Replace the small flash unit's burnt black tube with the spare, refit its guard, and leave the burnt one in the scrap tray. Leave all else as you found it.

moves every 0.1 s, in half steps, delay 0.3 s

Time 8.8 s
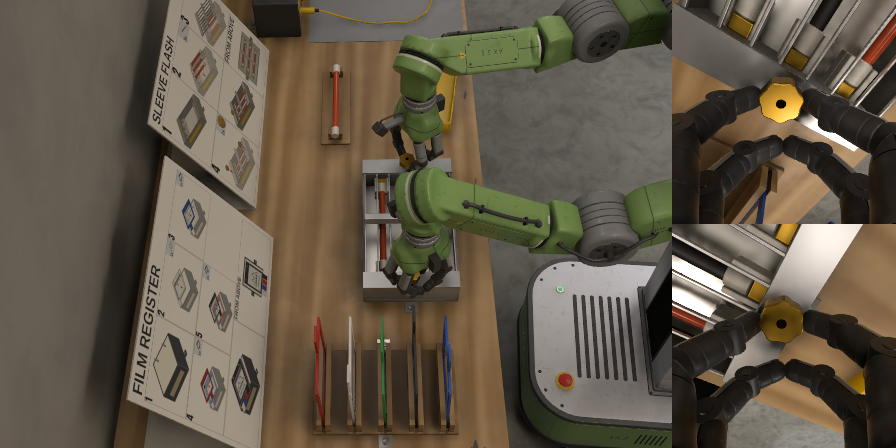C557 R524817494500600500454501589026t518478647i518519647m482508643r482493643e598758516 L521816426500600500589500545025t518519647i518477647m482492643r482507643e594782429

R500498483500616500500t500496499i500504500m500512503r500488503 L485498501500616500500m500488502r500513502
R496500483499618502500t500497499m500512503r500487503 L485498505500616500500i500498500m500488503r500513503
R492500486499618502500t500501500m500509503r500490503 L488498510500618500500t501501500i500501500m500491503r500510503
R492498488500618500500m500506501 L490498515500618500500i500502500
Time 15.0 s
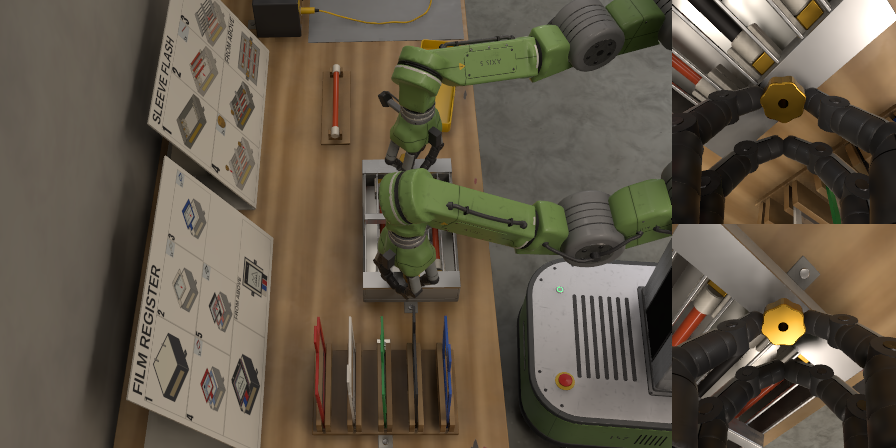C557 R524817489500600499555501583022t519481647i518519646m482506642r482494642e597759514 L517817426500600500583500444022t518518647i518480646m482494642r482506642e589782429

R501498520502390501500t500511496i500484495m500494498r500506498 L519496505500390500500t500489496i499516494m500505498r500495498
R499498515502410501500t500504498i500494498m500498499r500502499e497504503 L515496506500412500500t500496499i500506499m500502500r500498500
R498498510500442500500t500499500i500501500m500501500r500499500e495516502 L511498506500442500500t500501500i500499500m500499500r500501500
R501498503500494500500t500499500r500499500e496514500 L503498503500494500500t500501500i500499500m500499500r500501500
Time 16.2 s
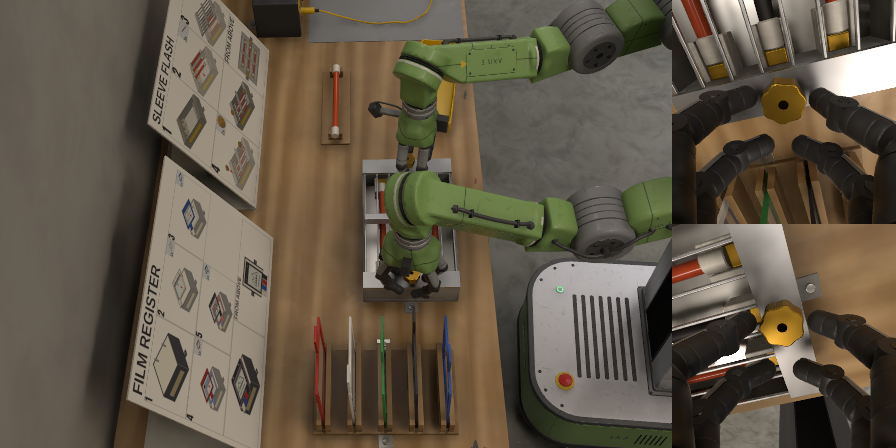C557 R524816490500600500547500588036t519473647i518525647m482518645r482482645e597764514 L517817426501600500588499452035t518525647i518474647m482482644r482518645e591777429

R487498495500618500500r500498500 L495498518500616500500
R483498500500616500500m500501500 L499496519500618500500
R484500503498616499500m500501500 L504498519500618500500r500501500
R486498508500618500500 L508498518502618501500
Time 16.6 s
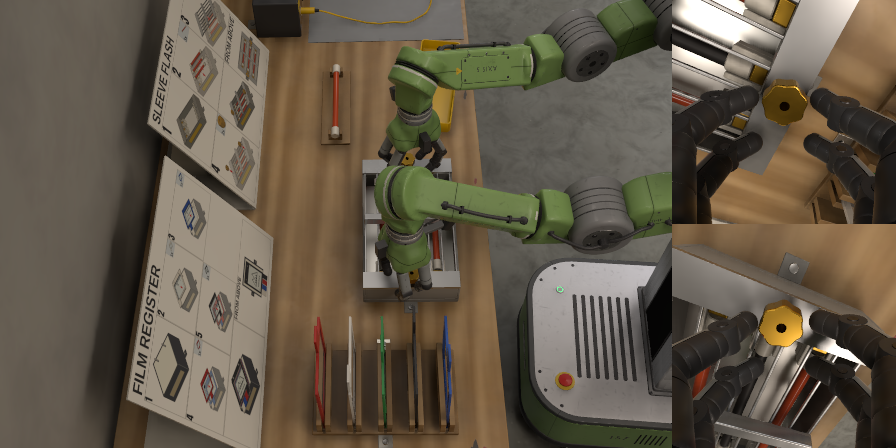C557 R521816487500600500598500518034t519475647i518525647m482523647r482476647e593766512 L515817429501600500517499401033t518525647i518475647m482476646r482523646e590772430

R488498510500618500500 L513498516502616501500
R491498514499618502500 L517498513500616500500
R494498517500618500500 L517498511500618500500
R497498518500616500500 L519498507500618500500
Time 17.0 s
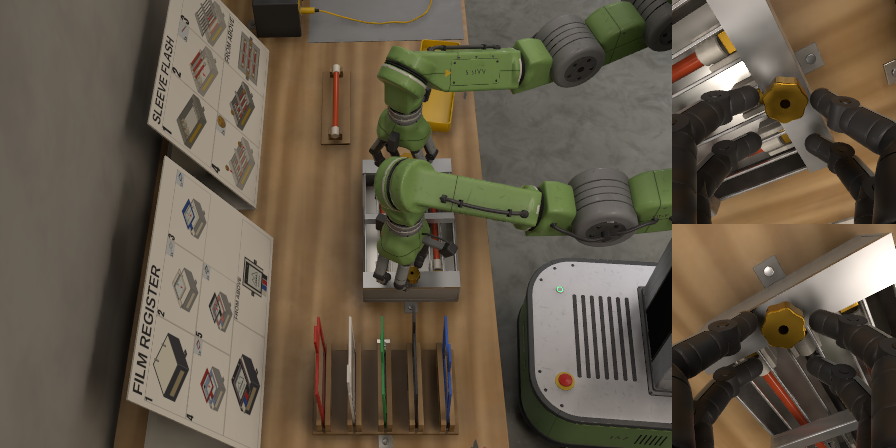C557 R517816488500600500575500434034t519475647i518525647m482524647r482476647e589769512 L516817433500600500433500425033t518525647i518475647m482476646r482524646e592769431

R499498519500616500500 L520498503500618500500
R504498519500618500500 L520498499500616500500
R508498518500618500500 L519498496500616500500
R511498515500618500500 L518500492500618500500e511498498
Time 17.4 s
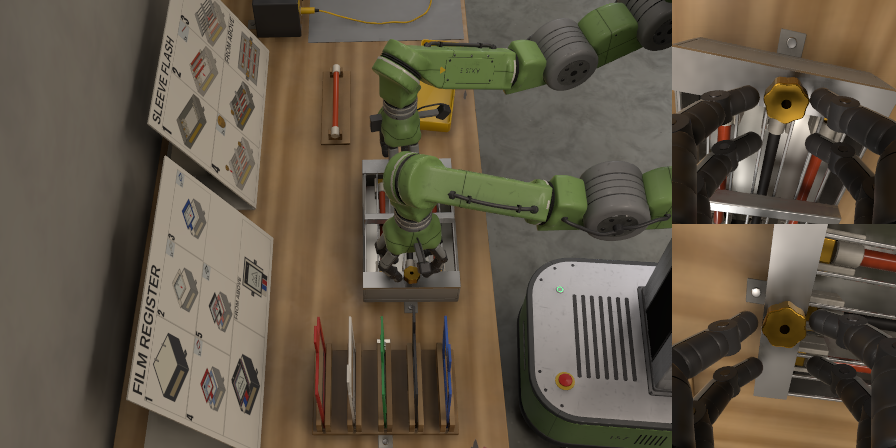C557 R515816492500600500496500400034t519475647i518525647m482524647r482476647e588772513 L520816434500600500400500506033t518525647i518475647m482476646r482524646e596766431

R514498514500618500500e506514507 L515498489500618500500e508508497
R517500511500616500500e503504503 L512498485500618500500e504508495
R519498507500616500500e511512504 L508498484498618499500e502502494
R520500503500618500500e510512502 L505500482498616499500e498496495
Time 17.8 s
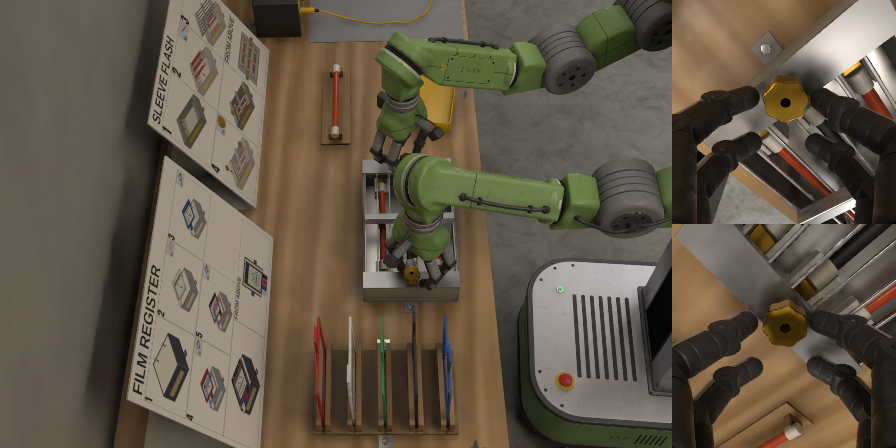C557 R517816495500600500419500442034t519475647i518525647m482524647r482476647e589776514 L523816432500600500442500582033t518525647i518475647m482476646r482524646e600765431

R519500501500610500500e510510502 L502498484501608498500e496490494
R511498500500568500500 L501498492500568500500e495490496
R506500500 L501498498500524500500
L502498501
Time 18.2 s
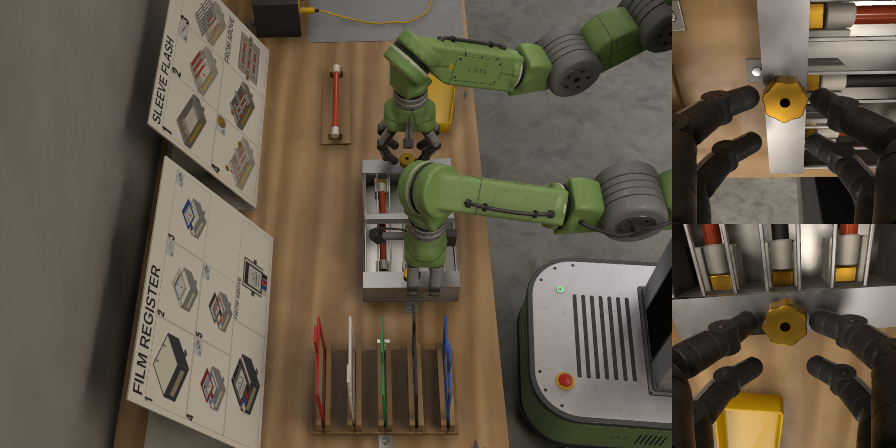C557 R521816496500600500403500525034t519475647i518525647m482524647r482476647e592779515 L524816428500600500525500597033t518525647i518475647m482476646r482524646e600764430

hold
hold
hold
R504496501
hold
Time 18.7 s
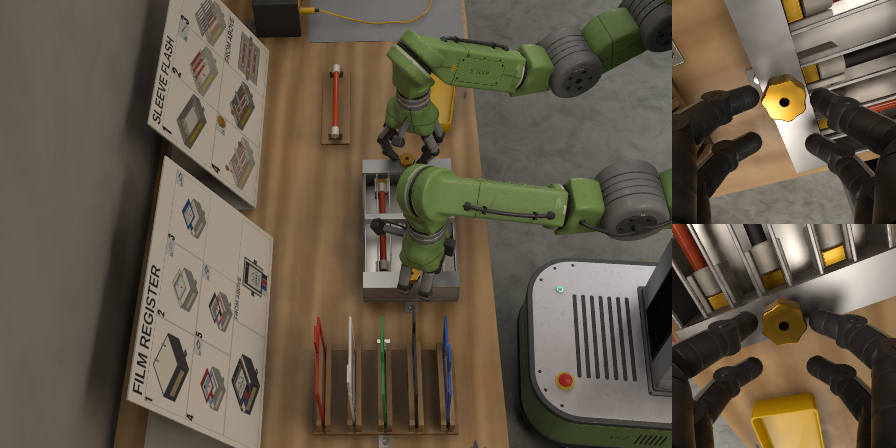C557 R521816496500600500406500534034t519475647i518525647m482524647r482476647e592779515 L523816428500600500535500594033t518525647i518475647m482476646r482524646e600764430

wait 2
R502500501t500506500i500494500m500495500r500505500 Lt500494500i500506500m500504500r500495500
R500500500 L501498503499498502500
R499500502500496500500t500506500i500494500m500495500r500505500 L501498503501494503500t500494499m500505500
R501498503500490500500i500494500m500495500r500505500 L503500503502490501500t500499499i500501499m500505500r500495500
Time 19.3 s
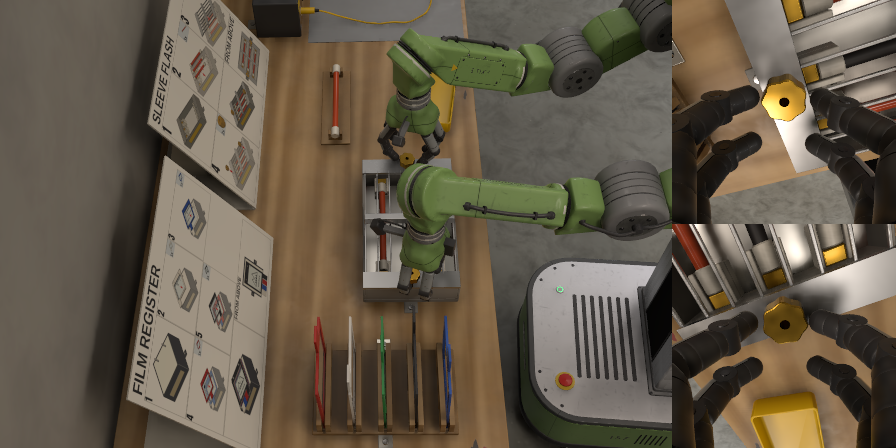C557 R522816496500600500406500534032t519477647i518524647m482524647r482477647e592779515 L523816428500600500535500594031t518524647i518476647m482477646r482524646e600764430

R499498502499478502500t500503499i500497499m500498499r500501499 L505500504500480500500i500501499m500504500r500495500
R497500503499464502500t500507497i500490496m500492497r500508497 L504498506500464500500t500497499i500505498m500502499r500498499
R493498502500432500500t500513495i500482493m500486494r500514494 L502498511500432500500t500491498i500513497m500508497r500492497
R487498499500402500500t500515494i500478491m500483493r500517493 L500498517500402500500t500486495i500520493m500515493r500486493
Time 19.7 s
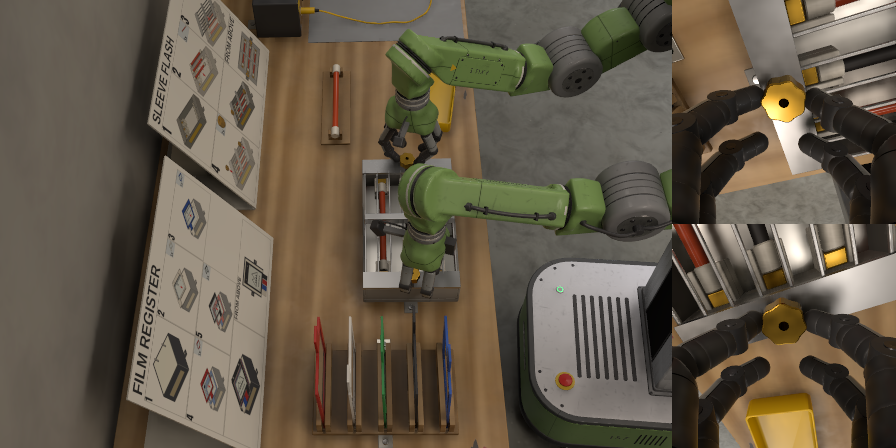C557 R521816496500600500403500525024t519480647i518520648m482518647r482482646e592779515 L524817429499600500527500596026t518520647i518479647m482482646r482517647e601764430

R484498496500388500500 L497498518500388500500t501485494i500522492m500516493r500484493
R486496492500384500500t500515494i500477491 L495498518500384500500t501485494i500522491
R489496489500386500500i500478491 L492498514500386500500m500507498r500493498
R492498486499386502500 L489498511500386500500m500506498
